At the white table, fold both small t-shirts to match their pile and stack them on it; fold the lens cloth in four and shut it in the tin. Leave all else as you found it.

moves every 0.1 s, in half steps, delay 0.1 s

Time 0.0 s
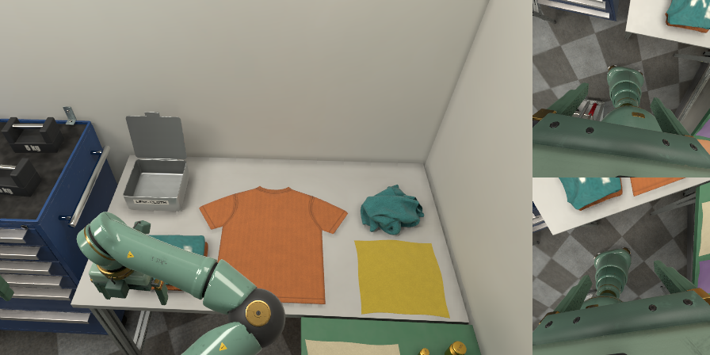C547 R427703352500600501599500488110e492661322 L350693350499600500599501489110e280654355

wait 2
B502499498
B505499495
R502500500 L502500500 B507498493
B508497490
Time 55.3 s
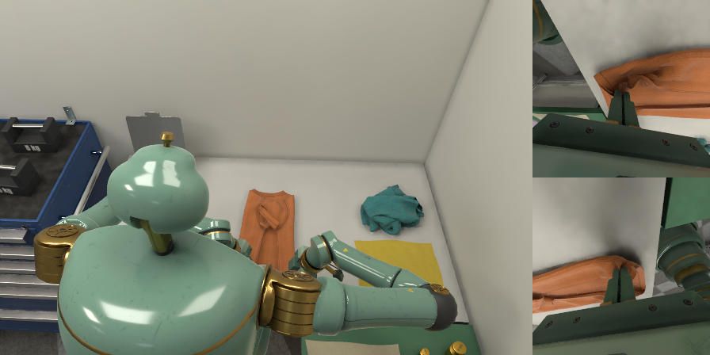C547 R512775398459591503494500400002e583705347 L483774400538591485537500593002e395723433

hold
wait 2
L496508494
L493516488
L491520485
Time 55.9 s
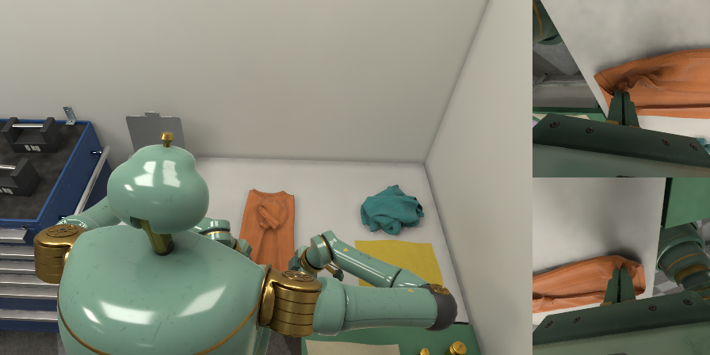C547 R512775398459591503494500400002e583705346 L483776399538591485537500593002e394724433

L493518486500500500514
L495512490500500500513
L498504496
hold
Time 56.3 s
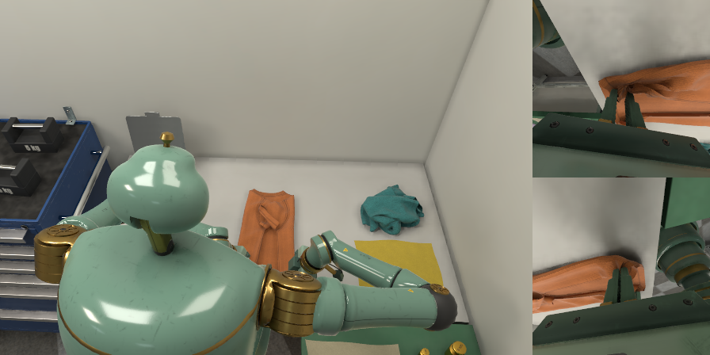C547 R512775398459591503494500400002e583705346 L482779397538591485537500593015e394726431

L500498500500500500515
hold
hold
hold
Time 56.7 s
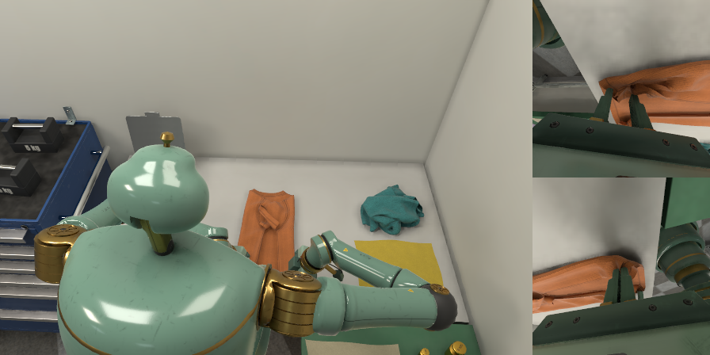C547 R512775398459591503494500400002e583705346 L482779397538591485537500593030e394726431

hold
L500498500
L500496500
L502486498
L504476498
L508474494
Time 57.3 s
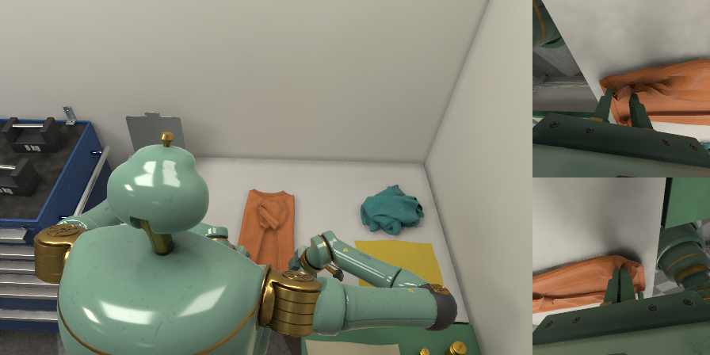C547 R512775398459591503494500400002e583705346 L482777397538591485537500593030e394724432

L515478491
L519490483496498496500
L521502479495496490500
L521510479497494490500
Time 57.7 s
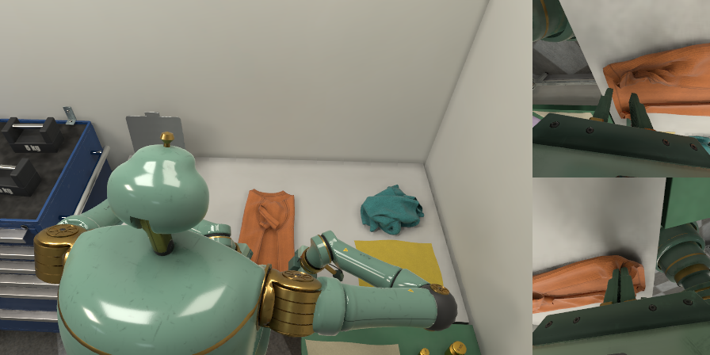C547 R512775398459591503494500400002e583705347 L485773394540590484536500593030e397726431

L519516481497494490500
L513522489
L506522494
L504514498
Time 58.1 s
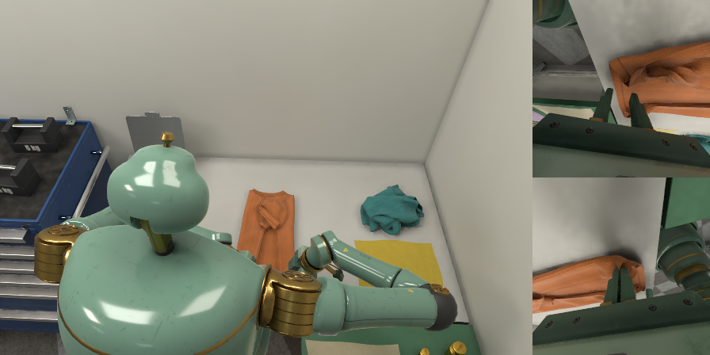C547 R512775398459591503494500400002e583705346 L489777391545588484533500594030e398730428

hold
hold
hold
L498500502
L498504506
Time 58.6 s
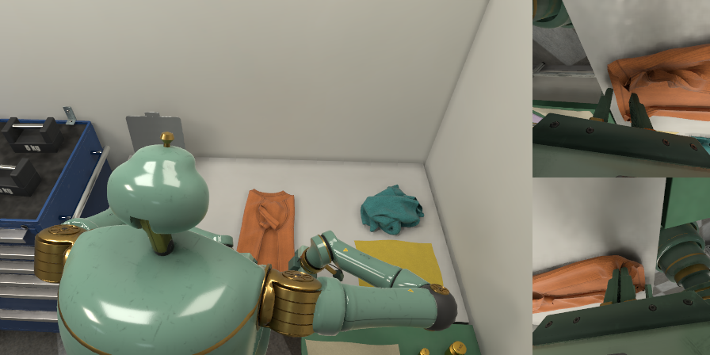C547 R512775398459591503494500400002e583705346 L489779391545588484533500594030e397730428

L498508508
L496508508
L498508508
L500506504
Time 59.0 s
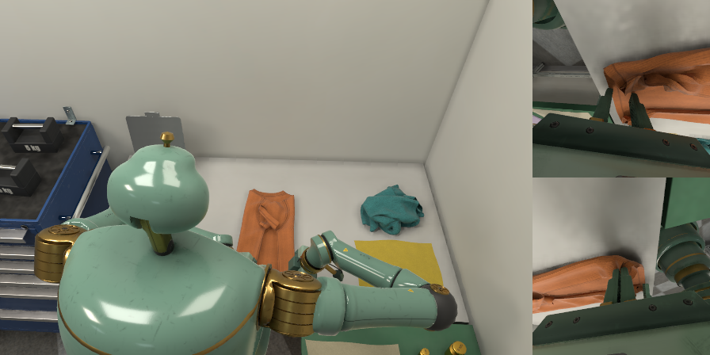C547 R512775398459591503494500400002e583705346 L489780393545588484533500594030e396731428

L502504500
L502504498
L502504498
L502504498
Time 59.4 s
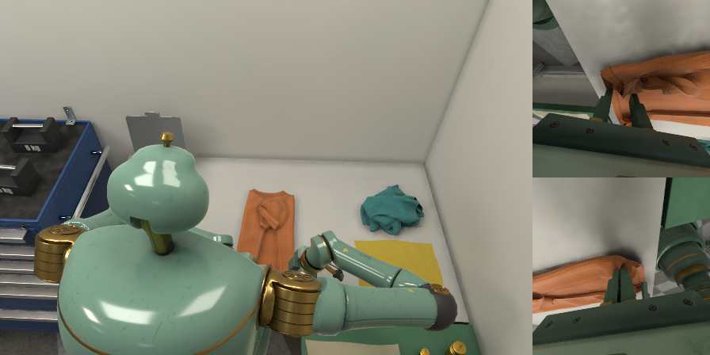C547 R512775398459591503494500400002e583705346 L489781393545588484533500594030e397731427

L502504498
L502504498
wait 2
L502504500500500500495
L502506502
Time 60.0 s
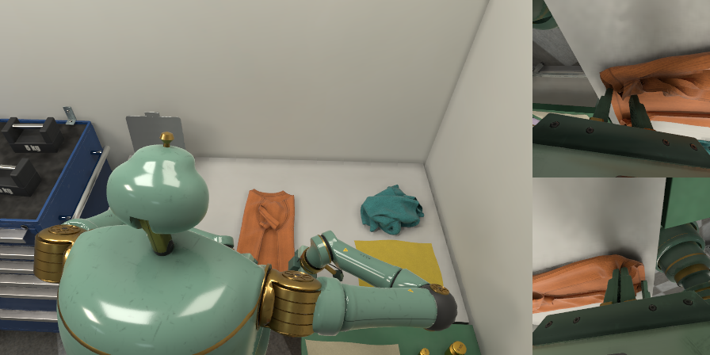C547 R512775398459591503494500400002e583705347 L490782393546587484533500594030e397731427

L502504504500500500490
L502506504
L502506504500500500495
L502506506
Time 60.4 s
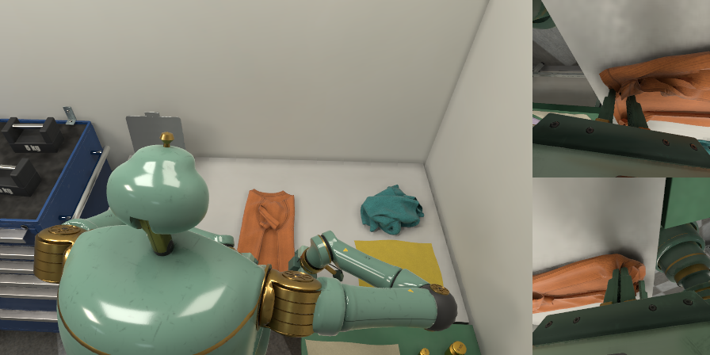C547 R512775398459591503494500400002e583705346 L490782393546587483534500594015e397731427

L502506506500500502495
hold
L500506504502500500497
L500506506
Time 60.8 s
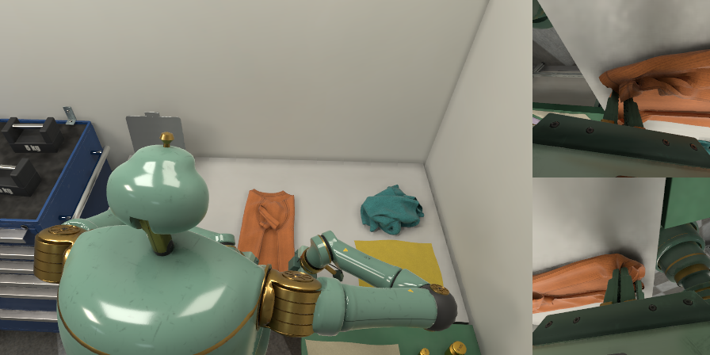C547 R512775398459591503494500400002e583705346 L491782394546587483534501594006e397731427

L502506506500498500495
L502506506500498502500
hold
hold
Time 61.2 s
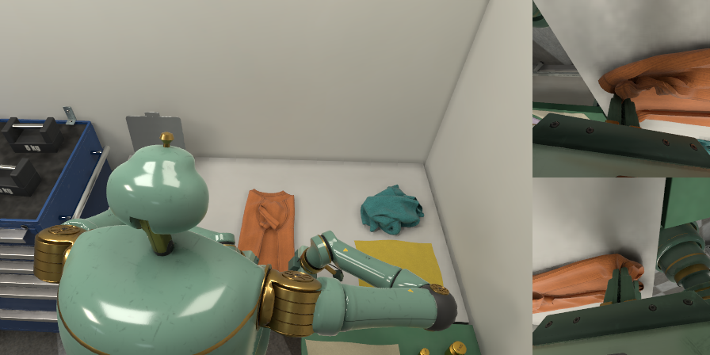C547 R512775398459591503494500400002e583705346 L491782395546587483533500594003e397731427

hold
hold
L500508502
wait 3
R500492502 L500498504
R502482506 L500486508500498500500
R501472512 L501472512500496500500
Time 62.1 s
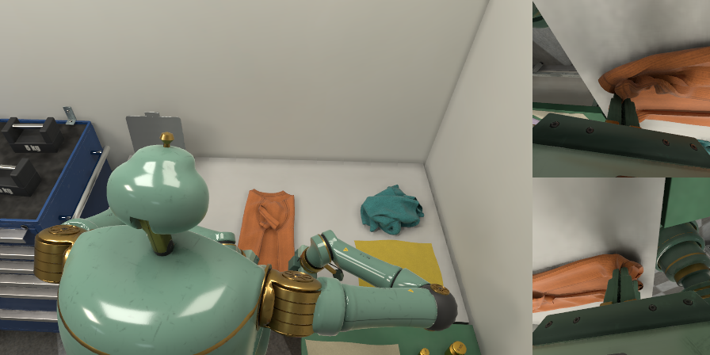C547 R512774398459591503494500400002e583705347 L491781396546587484533500595003e397730428

R499464516 L501460516500496500500
R499456522 L501450524498494502500
R500452528502500500500 L500444532498494502500
R502452534 L502442538498494500500
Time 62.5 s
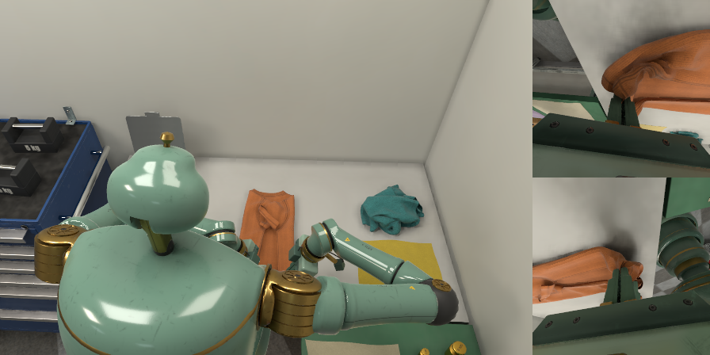C547 R512765403459591504493501400002e583703349 L491770401546588485529501596003e397725432

R502454538 L502444540498492500500
R502456540 L502448542500492500500
R501458544502500500500 L503452544500494500500
R501462546 L503454548498494500500
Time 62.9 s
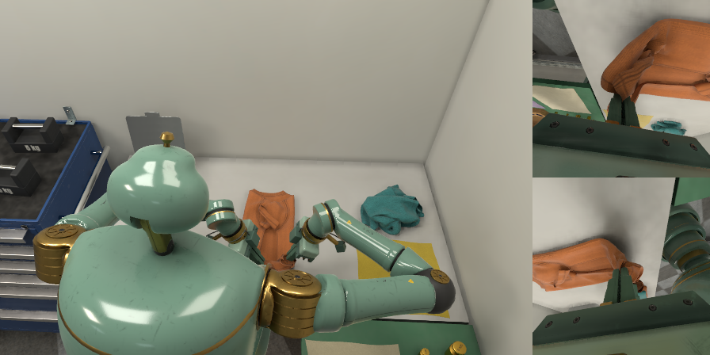C547 R513755412459591504493502400002e583701355 L492759410547587487523502597003e396718436

R503464548 L503456552498492502500
R503468552 L501462556498492502500
R503472556502500498500 L503464558500494500500
R501476556 L502470560500494500500
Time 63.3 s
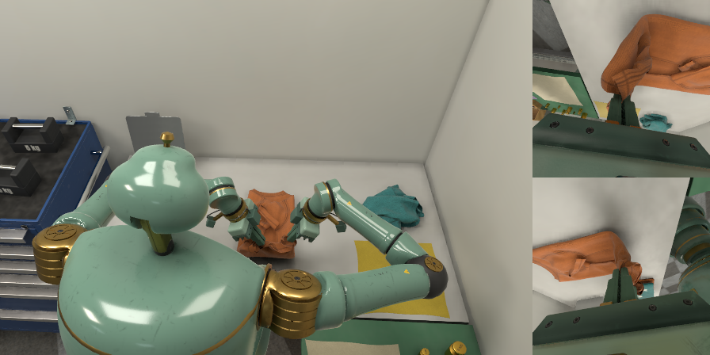C547 R513748424459591505493502400002e580700364 L492750422547587488518503598003e395711439

R503480558502500500500 L502474562500492500500
R502486560 L502480562500492500500
R502490562502500500500 L502484564498492502500
R504496564 L502490566498492502500
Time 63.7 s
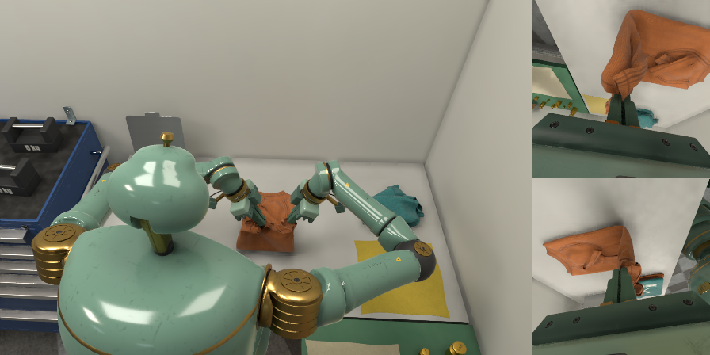C547 R514745437459591505494503400002e576700374 L493745436547588490513504599003e395707441

R504500564 L502494566500492500500
R502504562504500500500 L502500566500492500500
R502508564 L502506566500492500500
R504516562 L502514564500492500500
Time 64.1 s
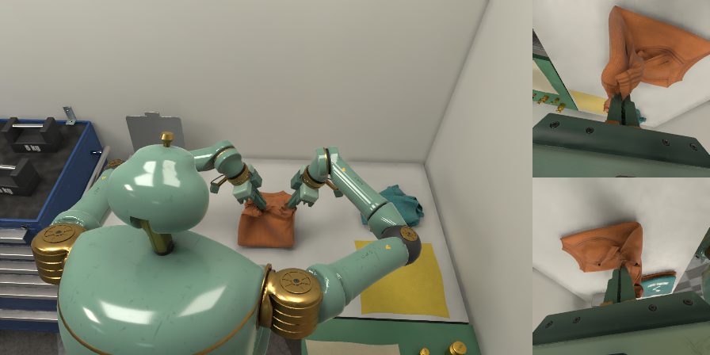C547 R514746451458591506494504400002e570700383 L494745451547588492507505600003e397705441

R504522562 L502520564500492500500
R502526560504502498500 L502526562500492500500
R503530558 L503530558500492502500
R503536554 L501536556500492502500
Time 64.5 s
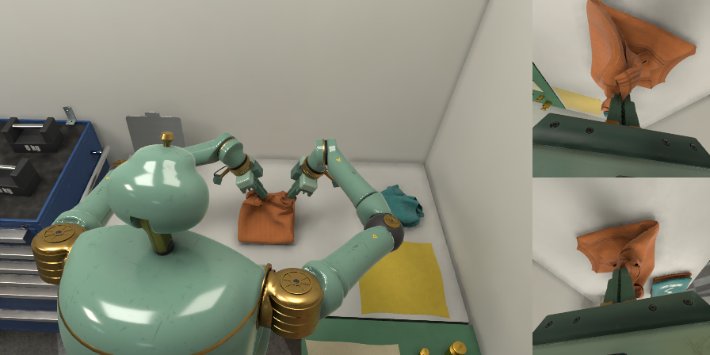C547 R515751464459591507494505400002e563701392 L494751465547588494502506600003e401705441

R503542552502500500500 L501540552500492500500
R503546548 L501546548500490500500
R503548544504500500500 L501550544500490500500
R502550540 L502554540500492502500
